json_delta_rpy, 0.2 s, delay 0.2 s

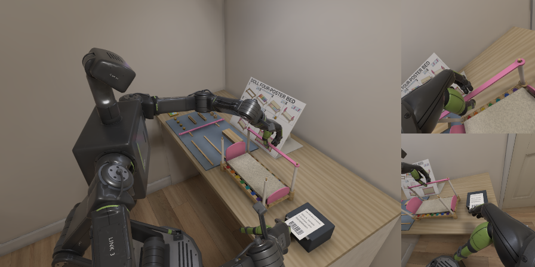R 448 -287 180, -25 71 -66, 97 18 -18, 96, tips 15 -12 123, 21 106 124, 4 106 125, -13 107 122, -28 104 102. L 598 73 194, 2 3 -100, -93 -36 -3, 20, tips 15 -29 124, 24 -64 125, 6 -64 125, -9 -40 65, -21 -39 58. Base. Camera 271 -718 839, 4 82 -57, 99 -10 -7

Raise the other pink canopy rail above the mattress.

{"left": {"position": {"x": -0.1, "y": -0.2, "z": 29.5}, "grip": 0.20}}
